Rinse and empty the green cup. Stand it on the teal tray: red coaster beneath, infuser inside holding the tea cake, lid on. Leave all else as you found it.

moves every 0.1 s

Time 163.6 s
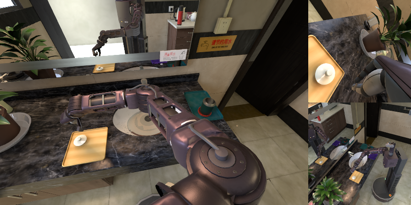C546 R403624334494594533401498488000t513531605i513547606m505536562r492534555l482533550e495576328 E456546

hold
hold
hold
hold
hold
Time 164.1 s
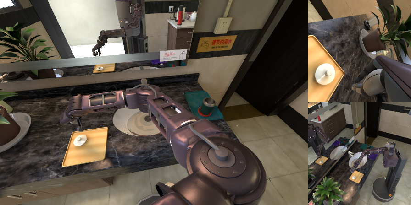C546 R403624334494594533401498488000t513531605i513547606m505536562r492534555l482533550e495576328 E456546

hold
hold
hold
hold
hold
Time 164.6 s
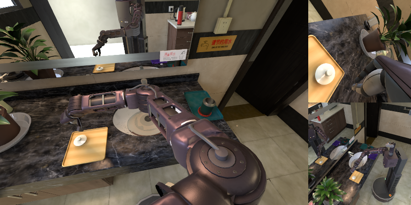C546 R403624334494594533401498488000t513531605i513547606m505536562r492534555l482533550e495576328 E456546

hold
hold
hold
Ri500501500
Rt500496501i500507501m500500504
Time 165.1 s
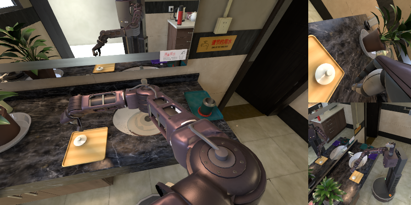C546 R403624334494594533401498488000t513531605i513547606m505536562r492534555l482533550e495576328 E456546

Rt499483502i500516502m500501516
Rt500469501i501529501m499519535
Rt500465498i504527500m500546537
Rt501475496i504521497m501545523
Ri505514497m502529507
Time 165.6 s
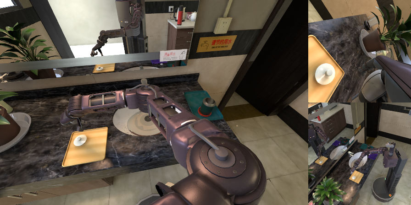C546 R403624334494594533401498488076t513493604i517583606m505579605r492534555l482533550e495576328 E456546

Rm501515500
hold
Rt500499500
R499501497t500509501i500495501m500494500
R495507492499498500500t500517501i500488501m500488500
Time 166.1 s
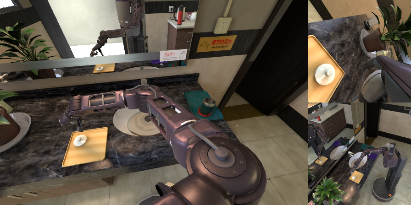C546 R403625334494594533401498487078t513495604i519585605m505585605r492534555l482533550e495576328 E456546

R491515486499495500500i500487501m500488500
R488526482498494500500t500512500i500489500m500488500
R488533482498494500500i500489500m500488500
R492531488499496500500t500506500i500499500m500498500
R497525494t500512499i500498500m500497499r500500499l500500499
